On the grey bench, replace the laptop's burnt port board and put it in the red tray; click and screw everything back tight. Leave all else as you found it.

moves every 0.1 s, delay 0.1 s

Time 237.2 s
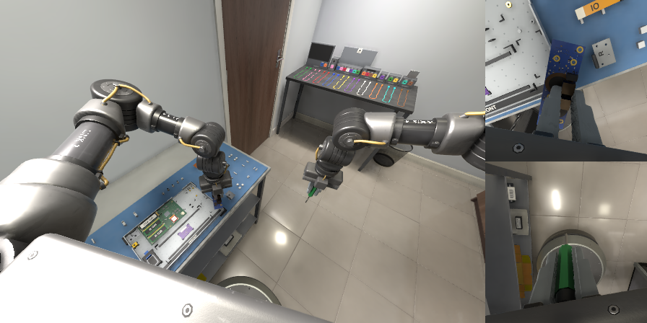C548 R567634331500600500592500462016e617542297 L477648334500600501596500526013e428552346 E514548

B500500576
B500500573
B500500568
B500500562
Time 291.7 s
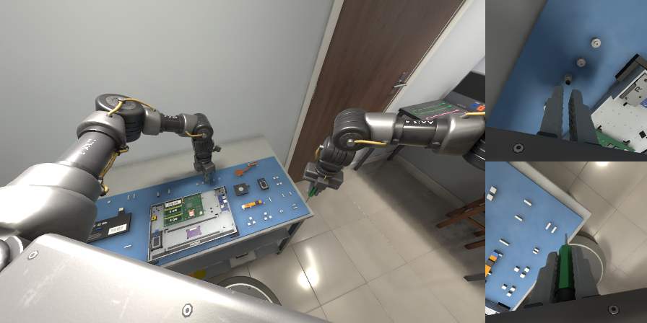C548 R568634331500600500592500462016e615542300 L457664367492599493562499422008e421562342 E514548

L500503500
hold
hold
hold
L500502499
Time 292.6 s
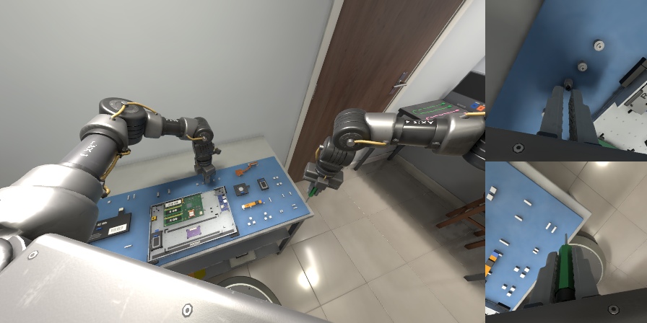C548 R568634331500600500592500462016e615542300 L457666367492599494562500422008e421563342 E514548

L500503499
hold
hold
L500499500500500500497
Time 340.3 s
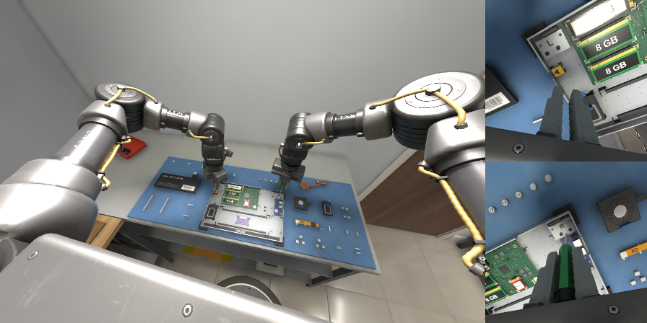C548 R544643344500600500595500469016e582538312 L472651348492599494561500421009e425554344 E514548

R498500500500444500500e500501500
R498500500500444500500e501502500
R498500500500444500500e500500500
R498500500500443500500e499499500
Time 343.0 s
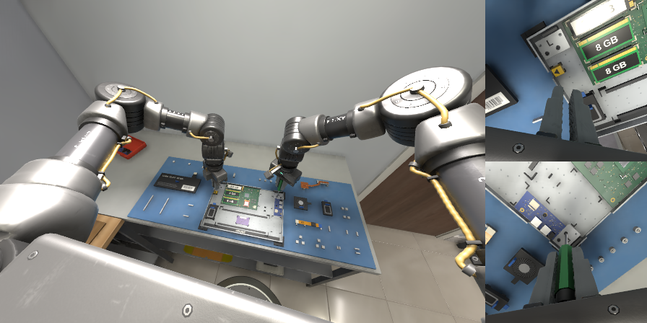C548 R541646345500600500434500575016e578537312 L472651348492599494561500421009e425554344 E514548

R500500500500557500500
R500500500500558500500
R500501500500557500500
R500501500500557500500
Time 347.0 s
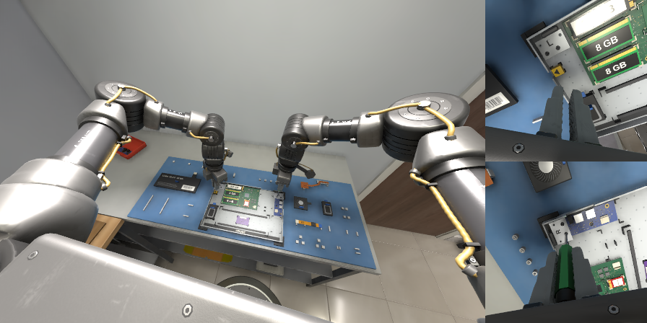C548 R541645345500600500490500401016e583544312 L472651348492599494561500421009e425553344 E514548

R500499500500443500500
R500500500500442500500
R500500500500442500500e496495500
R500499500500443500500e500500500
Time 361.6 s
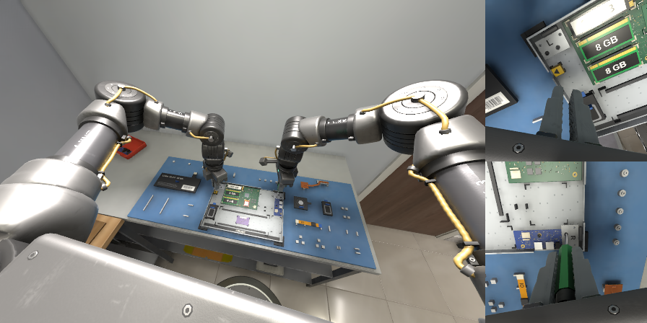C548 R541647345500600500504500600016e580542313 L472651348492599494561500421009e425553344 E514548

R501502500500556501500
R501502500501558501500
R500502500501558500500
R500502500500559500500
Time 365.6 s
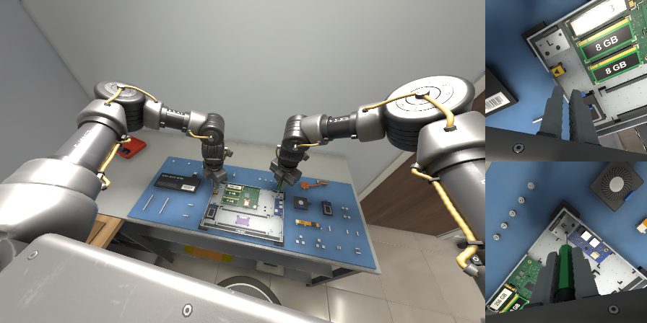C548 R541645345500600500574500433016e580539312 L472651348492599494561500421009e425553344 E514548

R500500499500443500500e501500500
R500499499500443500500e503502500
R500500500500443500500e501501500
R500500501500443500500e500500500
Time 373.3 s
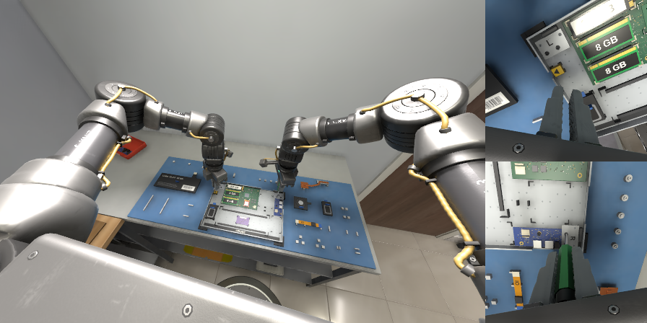C548 R541647345500600500493500600016e580540312 L472651348492599494561500421009e425553344 E514548

R500505500500531500500
R500505500500544500500
R500505500500551501500
R501505500500551501500
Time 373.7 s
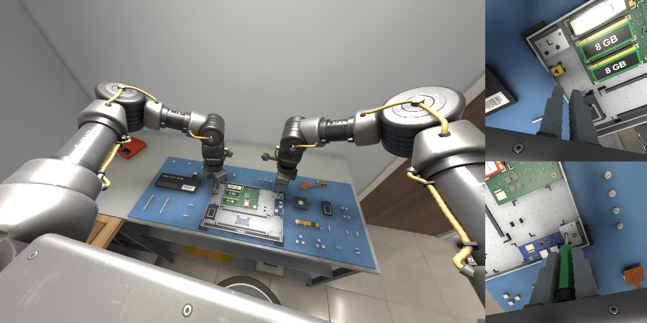C548 R541647345501600500541500591016e581544313 L472651348492599494561500421009e426553344 E514548

R501505500500551501500
R500505500500551500500
R500505500500552500500
R500505500500552500500
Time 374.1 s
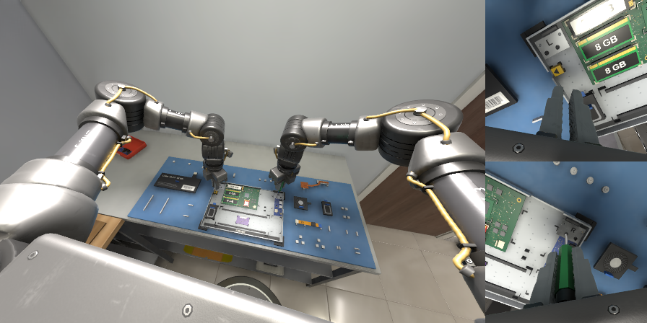C548 R541647345500600500591500540016e584549313 L472651348492599494561500421009e425553344 E514548

R501505500500551501500
R501505500500552501500e503507500
R501505500500551501500e502504500
R500505500500551500500e500504500
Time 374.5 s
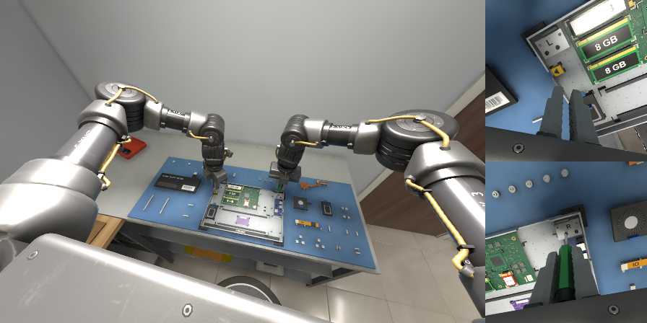C548 R541647345500600500595500469016e586554312 L472651348492599494561500421009e425553344 E514548

R500505500500552500500e500503500
R501505500500552500500e499500501
R501505500500551500500e500503500
R501505500500548500500e500504500
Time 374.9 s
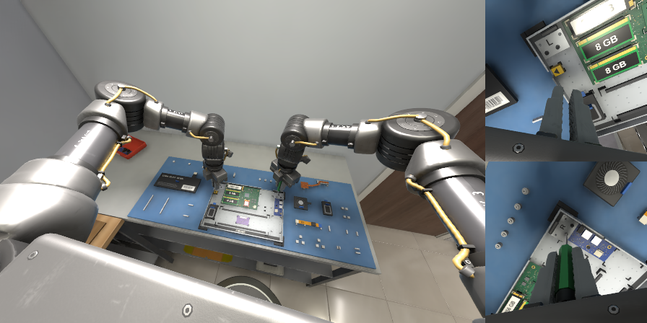C548 R541647345500600500550500413016e586553312 L472651348492599494561500421009e426553344 E514548

R501505500500531501500e502504501
R501505500499514501500
hold
R500505500500501500500
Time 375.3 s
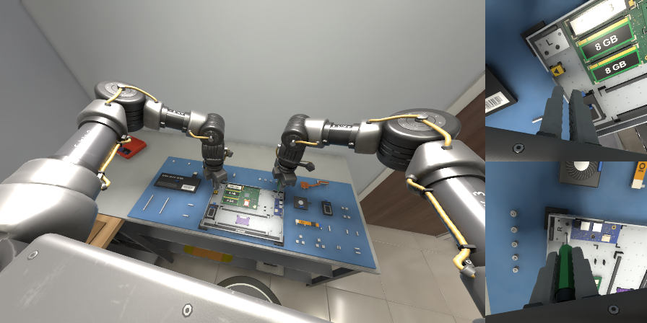C548 R541646345500600500515500401016e587553312 L472651348492599494561500421009e425553344 E514548

hold
hold
R500505500500508500500
R500505500500518500500
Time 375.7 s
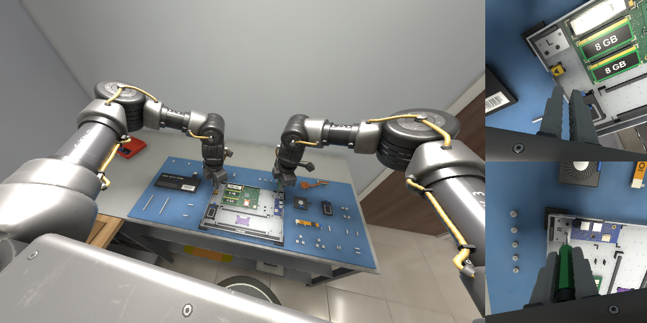C548 R541647345500600500514500401016e586553312 L472651348492599494561500421009e425553344 E514548

R501505500500534500500e500503500
R501505500500548501500e500499501
R501505500500556501500e501501501
R500505500500557500500e499504501
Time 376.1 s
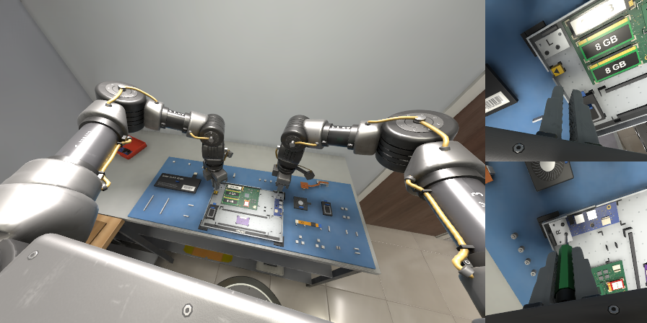C548 R541647345500600501453500412016e586554312 L472652348492599494561500421009e426553344 E514548

R500505500499557500500e499505500
R500505500499554500500e498501500
R501505500500535501500e501499501
R501505500500515501500e501499501
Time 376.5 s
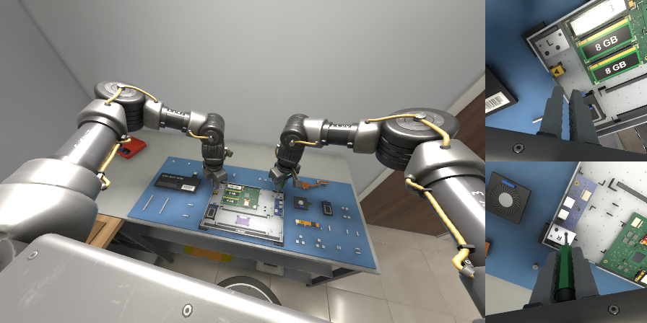C548 R541646345500600500409500458016e586553312 L472651348492599494561500421009e425552344 E514548

Re501502500
R500505500500502500500
hold
hold
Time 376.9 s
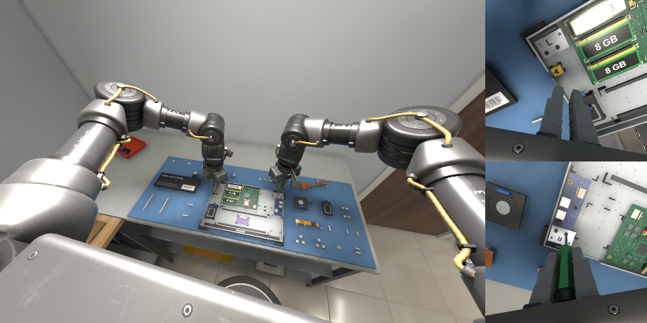C548 R541646345500600500407500463016e586552312 L472651348492599494561500421009e425553344 E514548

R500503500500497500500
R500501500500492500500
R500498500500490500500
R500495500500489500500
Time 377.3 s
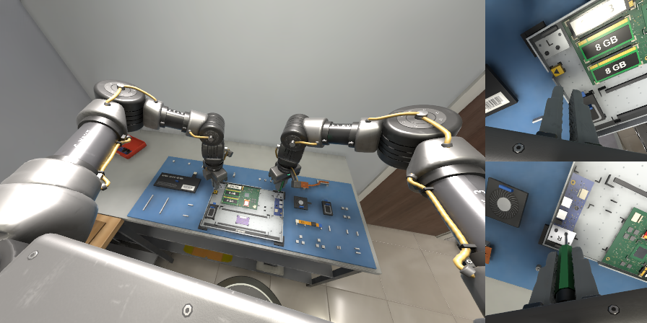C548 R541646345500600500410500457016e586552312 L472651348492599494561500421009e425553344 E514548

R500493500500479500500
R500494499500468500500
R500495499500457500500e498484500
R500497498500449500500e496483500
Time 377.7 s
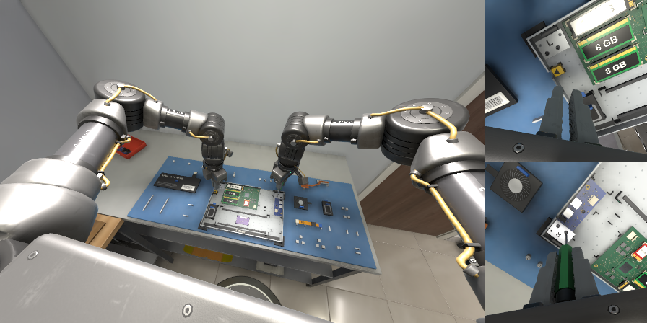C548 R541644344500600500438500422016e585547312 L472651348492599494561500421009e425553344 E514548

R500498497500446500500
R499499495500445500500
R499499494500445500500e495484499
R499499494500445500500e493483499
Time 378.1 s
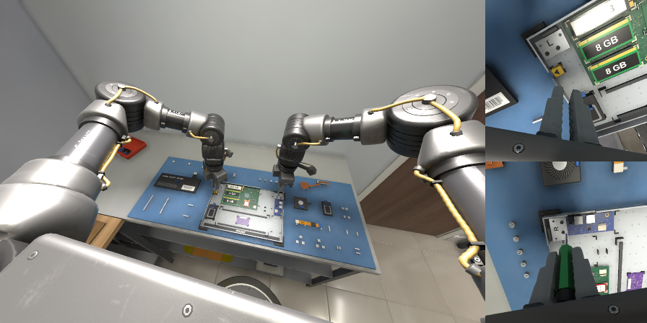C548 R541644343500600500502500400016e584543312 L472651348492599494561500421009e425553344 E514548

R499499494500445500500
R499498495500445500500e499492499
R499499494500445500500e500494499
R500499495500445500500e500499500
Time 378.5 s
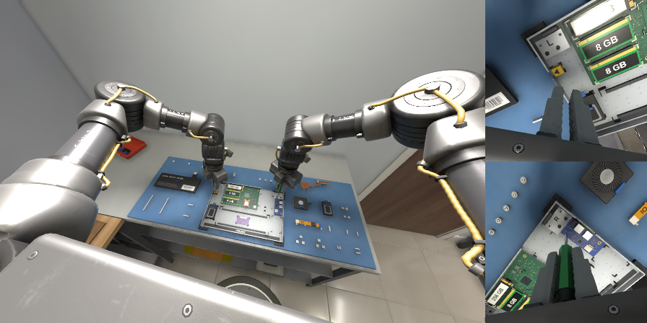C548 R541643340500600500579500439016e582537311 L472651348492599494561500421009e425553344 E514548

R499500495500445500500e498498500
R499500494500444500500e500500500
R499500494500444500500e501496499
R499500494500445500500e498493499
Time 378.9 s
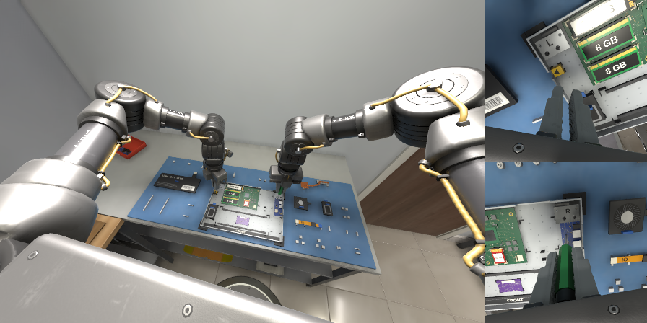C548 R540643338500600500600500504016e581536311 L472651348492599494561500421009e425553344 E514548

R499500494500445500500e498497500
R499500494500445500500e499499500
R499500494500445500500e501501500
R499500495500445500500e501497499
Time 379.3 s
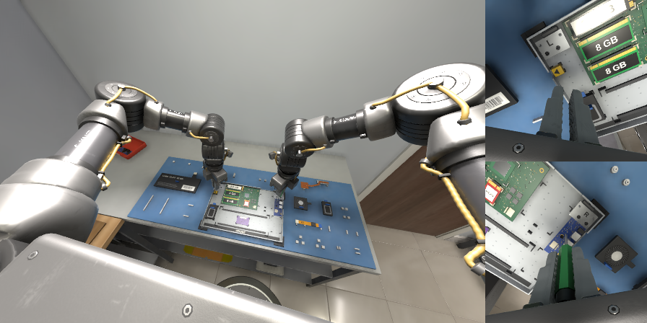C548 R540643336500600500559500581016e581535311 L472651348492599494561500421009e425553344 E514548

R499500495500445501500e501500500
R499501494500445500500e500499500
R499501495500445500500e502502500
R500502497500445500500e499501500
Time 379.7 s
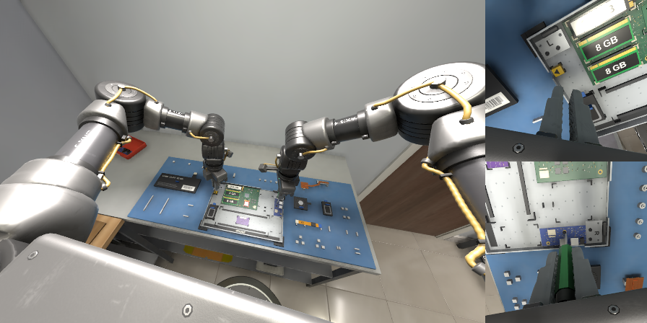C548 R539644334500600500494500600016e581534311 L472651348492599494561500421009e425553344 E514548

R500503498500450500500e502503500
R500503499500458500500
R500503500500471500500
R500501500500481500500
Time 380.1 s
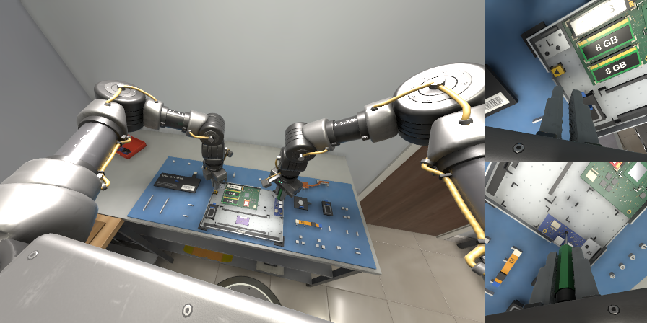C548 R539645333500600500433500575016e581535311 L472651348492599494561500421009e425553344 E514548

R500500500500491500500
hold
hold
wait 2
R500502499
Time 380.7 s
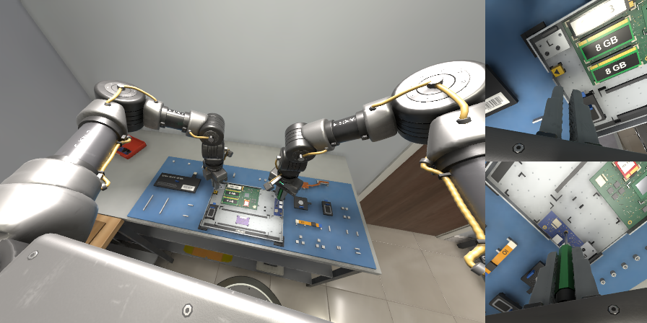C548 R539645333500600500425500566016e580534311 L472651348492599494561500421009e425553344 E514548

R500503499
R500503500
R500501500500503500500
R500501500500522500500
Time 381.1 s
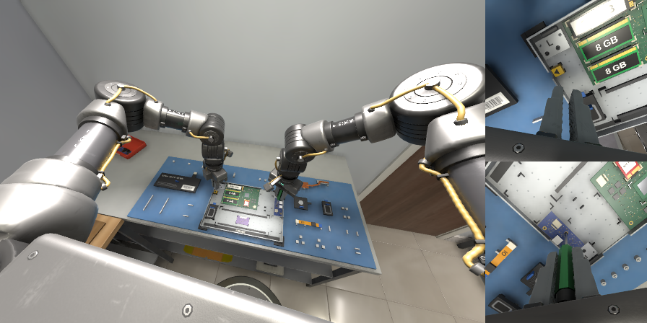C548 R539646333500600500426500567016e580535311 L472651348492599494561500421009e425553344 E514548

R500501500500544500500
R500501500500556500500
R500501500500557500500
R500501500500557500500
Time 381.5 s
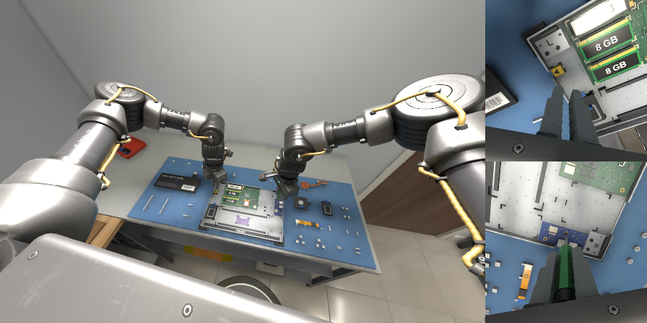C548 R539646333500600500478500598016e583538312 L472651348492599494561500421009e425553344 E514548

R500501500500557501500
R501501500500558501500
R500501500500558500500
R500502500500557500500
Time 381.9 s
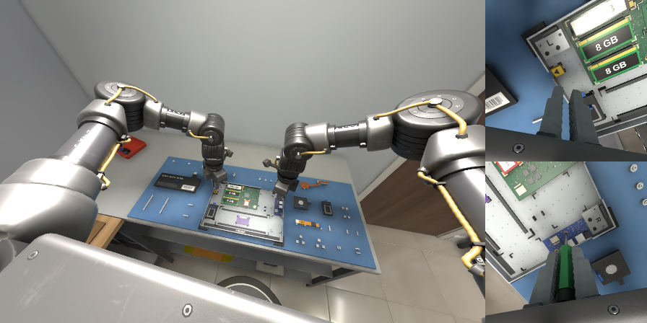C548 R539646333500600500565500576016e587546311 L472651348492599494561500421009e425553344 E514548

R500502500500556500500e504512500 Le499500500
R500502500500557500500
R500503500500557500500
R501503500500557500500
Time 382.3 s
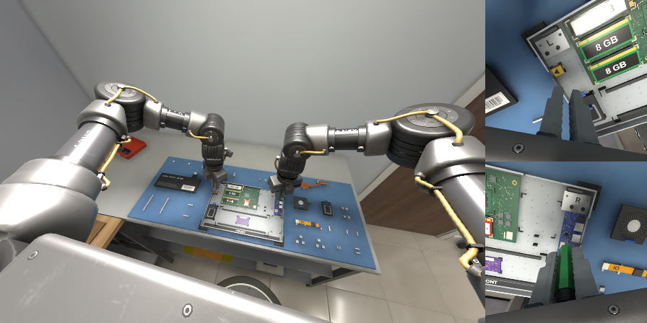C548 R539647333500600500599500514016e589550311 L472651348492599494561500421009e425553344 E514548

R501503500500557500500e502505499
R501503500500558500500e500503501
R500503500500557500500e499500501
R500503500500557500500e499500501
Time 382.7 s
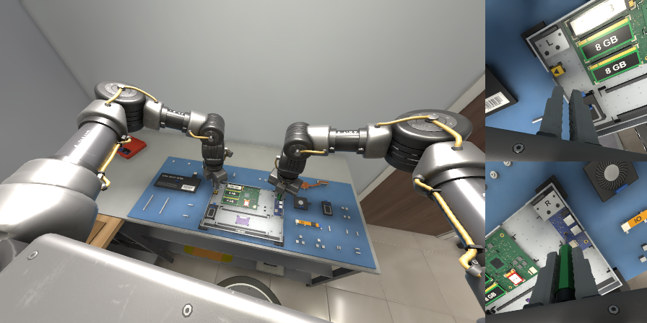C548 R539646334500600500578500437016e590553311 L472651348492599494561500421009e425553344 E514548

R500503500500557500500
R500503500500557500500e499501501
R501503500500558500500
R500503500500558500500e499500501
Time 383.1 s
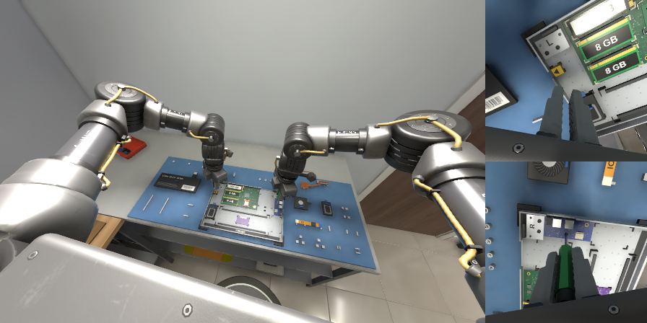C548 R539647333500600500506500400016e590554311 L472651348492599494561500421009e425553344 E514548

R500503500500557500500e499502501
R500503500500557500500e499499500
R500503500500557500500e499501501
R500503500500557500500
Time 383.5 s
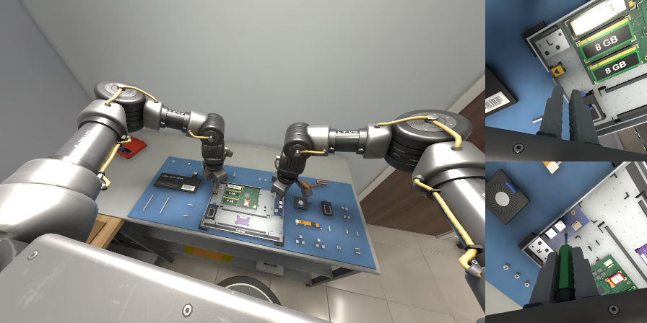C548 R539647333500600500431500428016e590553311 L472651348492599494561500421009e425553344 E514548

R500503500500554500500
R501503500500535500500
hold
R501503500500502500500
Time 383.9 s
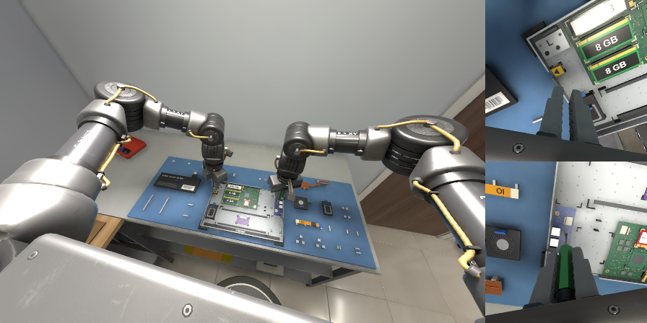C548 R539646333500600500402500481016e591556311 L472651348492599494561500421009e425553344 E514548

hold
hold
R500499500500492500500e497487501
R500497500500482500500e495479502
R500496500500465500500
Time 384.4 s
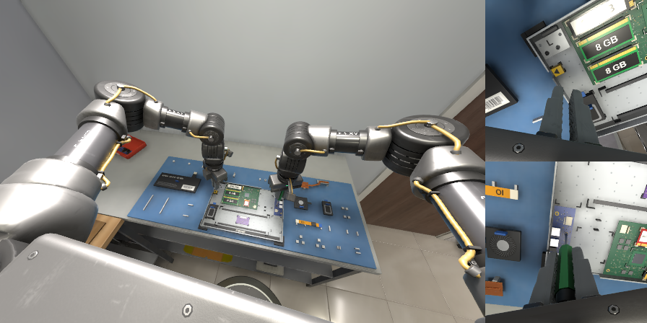C548 R539646333500600500402500479016e591555311 L472651348492599494561500421009e425553344 E514548

R500497499500451500500e495483501
R500499499500444500500
R501499500500442500500
R501500500500443500500
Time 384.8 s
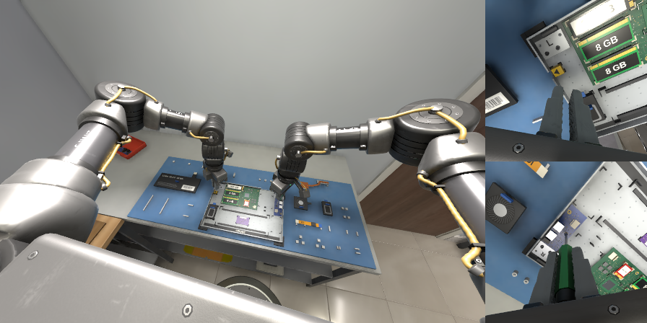C548 R539646333500600500434500425016e589548311 L472651348492599494561500421009e425553344 E514548

R500500500500443500500
R499500500501443500500
R500499500501443500500
R500499500500442500500
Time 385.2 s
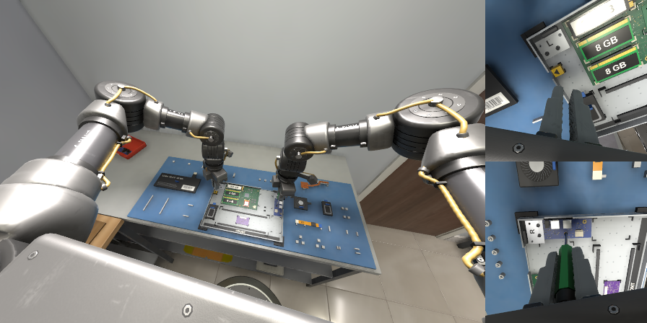C548 R539646333500600500520500402016e586542311 L472651348492599494561500421009e425553344 E514548

R500499500500442500500e491486500
R500500500500442500500
R500500500500443500500
R499500500500443500500
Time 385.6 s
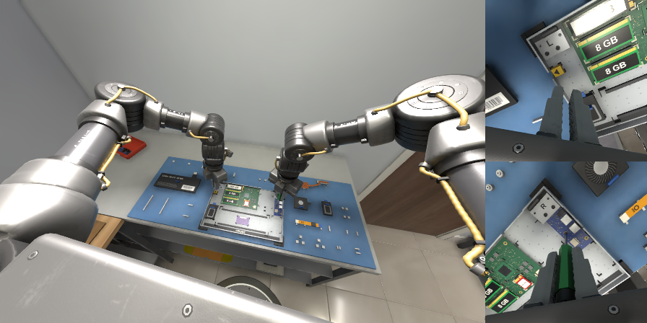C548 R539646333500600500586500450016e582537311 L472651348492599494561500421009e425553344 E514548

R499499500500442500500e498498500
R500500500500442500500
R501500500500442500500e502502500
R500500500500442500500
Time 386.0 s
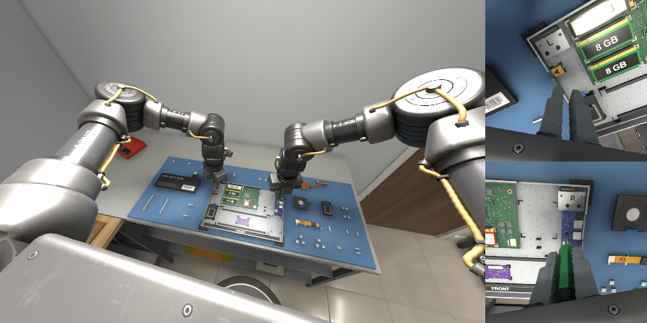C548 R539646333500600500598500519016e581536311 L472651348492599494561500421009e425553344 E514548

R499500499500443500500e501501500
R500500500500442500500
R500500500500443500500e502501500
R500499500500443500500e501500500
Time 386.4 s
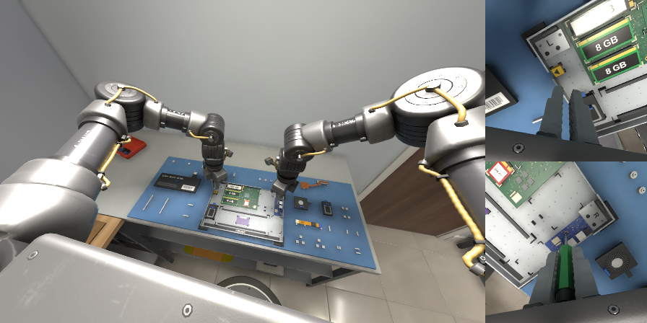C548 R539646333500600500542500591016e581536311 L472651348492599494561500421009e425553344 E514548

R500500499500446500500e503503500
R500501499500465500500
R500502500
R500503500
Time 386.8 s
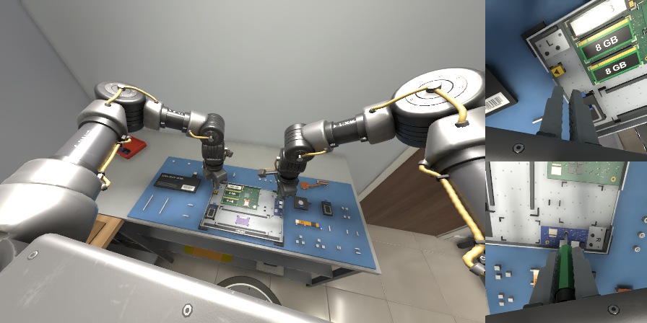C548 R539646333500600500484500599016e582536311 L472651348492599494561500421009e425553344 E514548

R500503500500500500500
R500502500
hold
hold
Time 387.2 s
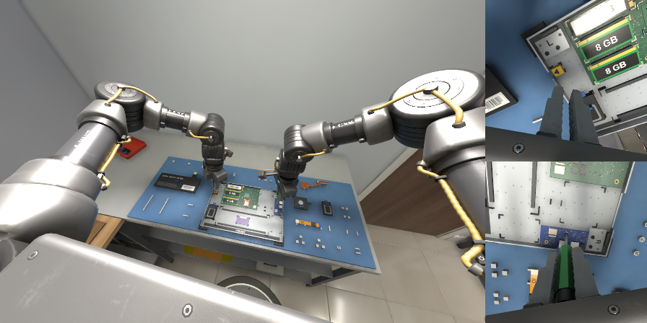C548 R539647333500600500482500598016e581537312 L472651348492599494561500421009e425553344 E514548

R500502500500507500500
R500503500499518500500
R500503500500535500500
R501503500500549501500
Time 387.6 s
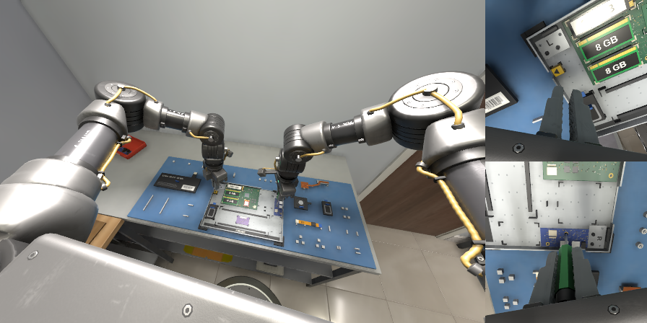C548 R539647333500600500499500600016e582538312 L472651348492599494561500421009e425553344 E514548

R501503500500556501500
R500503500500558501500
R500503500500558500500
R500503500500559500500
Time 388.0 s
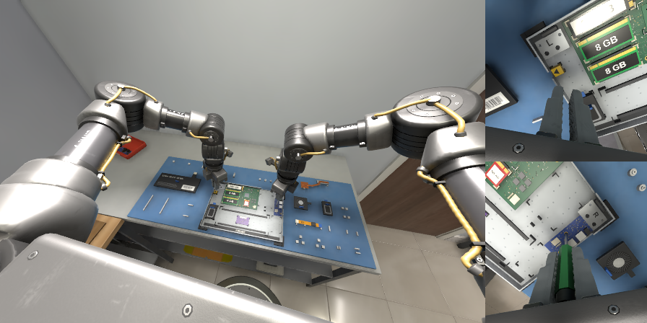C548 R539647333500600500570500571016e586543312 L472651348492599494561500421009e425553344 E514548

R500503500500559500500e507514500
R501503500500558500500
R501503500500558500500
R501503500500559500500
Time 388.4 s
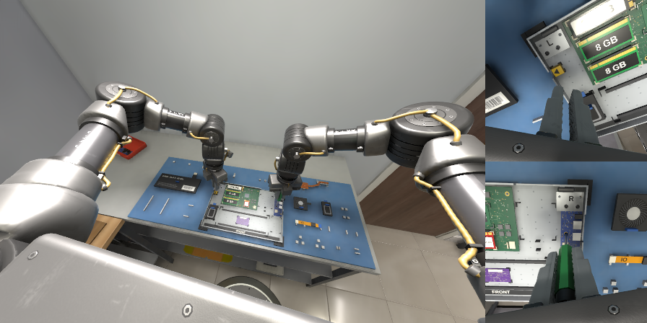C548 R539647334500600500599500486016e589551312 L472652348492599494561500421009e426554344 E514548

R501503500500559500500e504512499
R501503500500559500500e501504500
R501503500500558500500
R500503500500558500500e500502500
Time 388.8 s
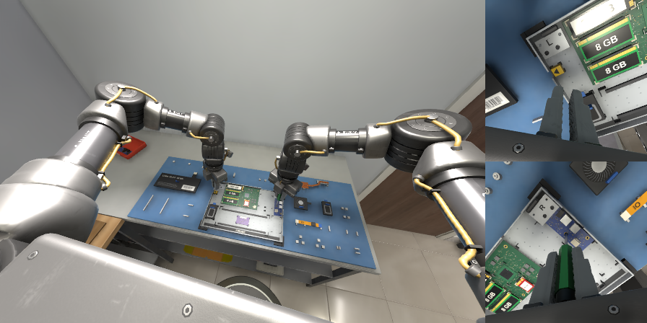C548 R539647334500600500564500423016e590553311 L472651348492599494561500421009e425554344 E514548

R500503500500558500500e499499500
R500503500500558500500e499501501
R500503500500558500500e500502500
R500503500500559500500
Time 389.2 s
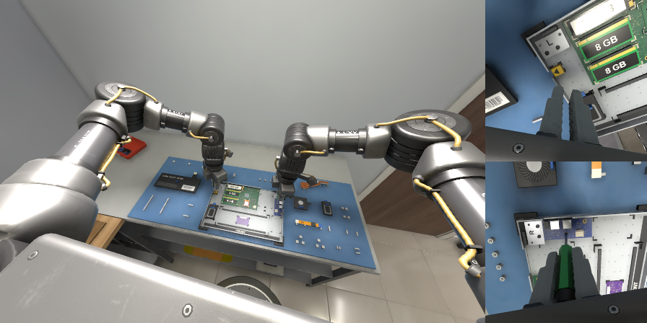C548 R539647334500600500477500403016e590553311 L472651348492599494561500421009e425553344 E514548

R501503500500559500500e500500500
R501503500500558500500
R500503500500558500500e501503499
R500503500500554500500e499499500
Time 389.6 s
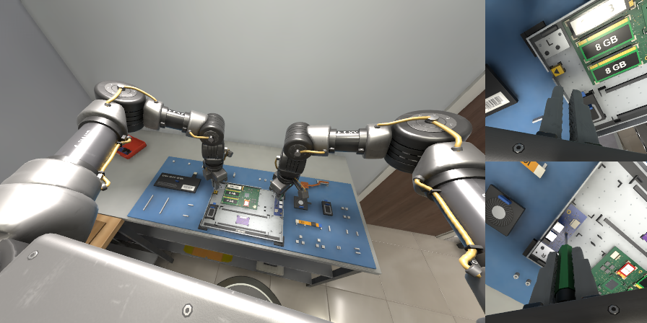C548 R539647333500600500418500443016e590553311 L472651348492599494561500421009e425553344 E514548

R500503500500536500500
hold
hold
hold
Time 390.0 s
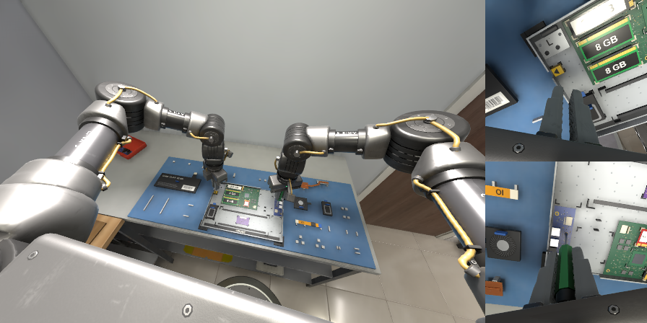C548 R539647333500600500402500481016e590554311 L472651348492599494561500421009e425554344 E514548

R501499500500493500500
R501497500500483500500
R500496500500466500500
R500497499500451500500e496485501
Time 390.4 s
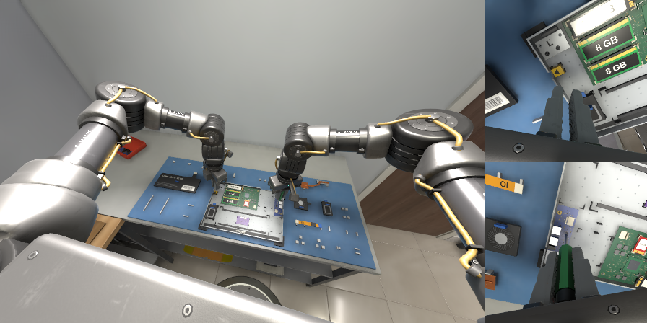C548 R539646333500600500406500465016e590553311 L472651348492599494561500421009e425553344 E514548

R500499499500445500500
R500499500500443500500
R500500500500443500500
R500500501500442500500e491485501
